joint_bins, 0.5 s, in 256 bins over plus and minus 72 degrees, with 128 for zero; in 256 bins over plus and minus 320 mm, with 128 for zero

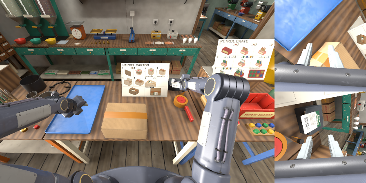R joints -1 46 -21 78 -15 -2 -81, 731 -346 1029, 81 -13 -58, 57 -9 82, 35. L joints 29 3 15 123 -25 17 46, 452 319 1065, 57 -1 -82, 58 -70 41, 35. Torso joints 577. Base. Head 0 45. Camera 55 0 1594, 71 0 -71, 0 -100 0

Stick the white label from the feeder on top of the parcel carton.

140 149 135 112 124 121 129 81 128 128 128 128 128 128 128 81 128 128 128 128 128 128
